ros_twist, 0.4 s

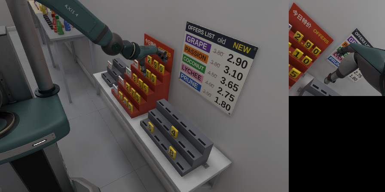R 48 596 311, 0 42 -91, 1 91 42, 92, tips 15 -6 125, 24 102 126, 7 100 126. Base. Camera 640 174 688, -68 43 -60, 52 85 2

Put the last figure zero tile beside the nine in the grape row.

twist: {linear: {x: 0.000, y: -0.117, z: 0.000}, angular: {x: 0.00, y: 0.00, z: 0.00}}
gripper: {position: 0.096}
thumb: {thumb_x: 0.000, thumb_y: -0.003, thumb_z: -0.001}
index: {index_x: 0.000, index_y: 0.008, index_z: -0.004}
middle: {middle_x: 0.000, middle_y: 0.000, middle_z: 0.000}
cmd_vel: {linear: {x: 0.000, y: 0.000}, angular: {z: 0.000}}
